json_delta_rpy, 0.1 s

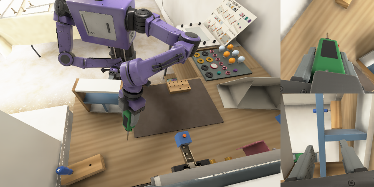R 336 102 113, 99 13 -4, -1 -16 -99, 50. L 575 346 302, 32 -5 -95, -51 -85 -13, 46. Base. Camera 767 461 799, -53 -18 -83, -30 95 -2

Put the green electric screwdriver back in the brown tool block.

{"right": {"position": {"x": 0.1, "y": -0.5, "z": -0.1}}, "left": {"position": {"x": 0.4, "y": -0.6, "z": 0.5}, "grip": 0.38}, "base": {"forward": 0.0, "left": 0.0, "turn_left": -2.8}}
